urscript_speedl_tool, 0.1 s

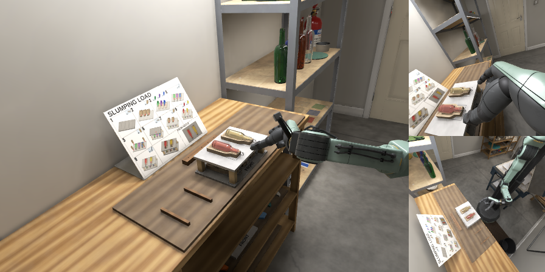R 149 502 814, -63 54 56, 66 -1 75, 62, tips 19 1 149, 19 112 150, 8 52 89, -13 49 79. Base. Camera 697, -5 50 86, 100 10 0

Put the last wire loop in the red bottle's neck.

speedl(in_tool([0.001, -0.003, -0.005, 0.00, 0.00, 0.00]), a=5)
rq_move(88)
set_thumb([-0.001, -0.028, 0.000])
set_index([0.000, 0.037, -0.010])
set_middle([0.000, 0.000, 0.000])
set_ring([0.000, 0.000, 0.000])
set_base([0.000, 0.000, 0.00])
